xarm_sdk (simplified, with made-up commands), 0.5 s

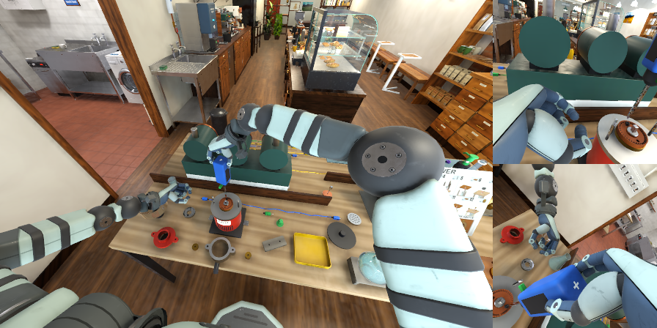R 511 171 1171, 1 0 -100, 8 100 0, 35, tips 20 12 104, 19 61 105, 5 58 104, -8 32 49. L 464 296 1013, 15 -85 -50, -98 -18 1, 3, tips 14 -28 91, 15 -51 92, 5 -37 62, -9 -34 55. Base. Head 10 45. Camera 135 18 1565, 69 12 -71, 17 -98 0
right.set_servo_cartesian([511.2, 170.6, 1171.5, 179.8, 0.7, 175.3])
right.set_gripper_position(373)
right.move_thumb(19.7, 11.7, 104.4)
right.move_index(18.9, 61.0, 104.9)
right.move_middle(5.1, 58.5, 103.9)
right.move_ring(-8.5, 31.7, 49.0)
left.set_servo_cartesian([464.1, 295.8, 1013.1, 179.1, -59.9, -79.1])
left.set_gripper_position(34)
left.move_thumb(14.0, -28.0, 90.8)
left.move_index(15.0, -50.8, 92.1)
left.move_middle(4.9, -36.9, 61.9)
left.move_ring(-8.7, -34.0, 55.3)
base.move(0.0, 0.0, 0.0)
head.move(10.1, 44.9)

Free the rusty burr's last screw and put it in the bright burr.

right.set_servo_cartesian([513.9, 172.3, 1168.7, 181.3, -1.4, 175.3])
right.set_gripper_position(211)
right.move_thumb(19.0, 42.7, 95.4)
right.move_index(17.8, 43.8, 100.1)
right.move_middle(5.1, 45.5, 98.8)
right.move_ring(-8.5, 31.2, 48.7)
left.set_servo_cartesian([463.9, 295.9, 1013.3, 179.1, -59.9, -79.1])
left.set_gripper_position(38)
left.move_thumb(14.1, -28.1, 90.8)
left.move_index(14.9, -50.9, 92.1)
left.move_middle(4.9, -36.7, 61.9)
left.move_ring(-8.7, -33.9, 54.6)
base.move(-0.1, 0.2, 0.0)
